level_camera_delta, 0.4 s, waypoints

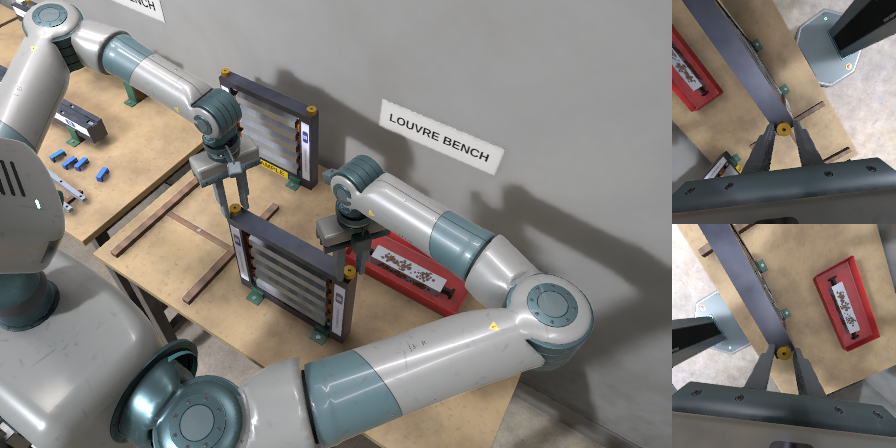R 56 838 541, 0 100 0, 93 0 37, 34. L -194 838 701, 0 100 0, -84 0 -55, 34. Base. Camera 1902, 3 79 62, 100 -3 0

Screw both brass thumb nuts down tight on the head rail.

R500500500500543500466 L500500500500543500466 B500500500
